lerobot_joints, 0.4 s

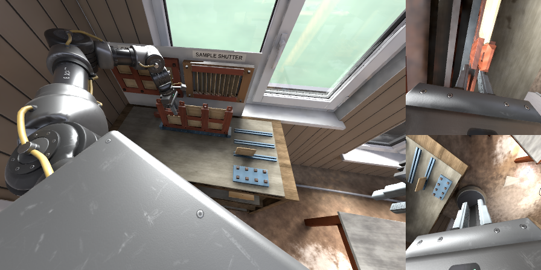R joints 139 39 -118 136 -67 29 20, 380 -259 390, 0 -1 -100, -29 -96 0, 22. L joints 100 66 -119 94 -61 10 -125, 485 481 165, 7 -18 -98, -90 -43 2, 21. Torso joints 762. Base. Head 34 54. Camera 111 42 708, 48 33 -81, 56 -83 0
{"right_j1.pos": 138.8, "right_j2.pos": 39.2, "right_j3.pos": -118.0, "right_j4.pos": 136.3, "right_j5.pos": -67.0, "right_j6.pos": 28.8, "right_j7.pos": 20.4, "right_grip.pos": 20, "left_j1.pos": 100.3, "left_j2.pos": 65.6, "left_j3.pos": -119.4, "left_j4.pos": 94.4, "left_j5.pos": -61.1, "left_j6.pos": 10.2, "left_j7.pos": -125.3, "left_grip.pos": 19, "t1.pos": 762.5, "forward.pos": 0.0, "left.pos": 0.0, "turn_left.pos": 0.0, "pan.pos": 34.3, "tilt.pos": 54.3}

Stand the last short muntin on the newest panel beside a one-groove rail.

{"right_j1.pos": 138.8, "right_j2.pos": 39.1, "right_j3.pos": -118.1, "right_j4.pos": 136.2, "right_j5.pos": -67.0, "right_j6.pos": 28.8, "right_j7.pos": 20.3, "right_grip.pos": 20, "left_j1.pos": 96.9, "left_j2.pos": 65.0, "left_j3.pos": -119.6, "left_j4.pos": 93.1, "left_j5.pos": -57.9, "left_j6.pos": 9.2, "left_j7.pos": -126.0, "left_grip.pos": 0, "t1.pos": 762.5, "forward.pos": 0.0, "left.pos": 0.0, "turn_left.pos": 0.0, "pan.pos": 34.3, "tilt.pos": 54.3}
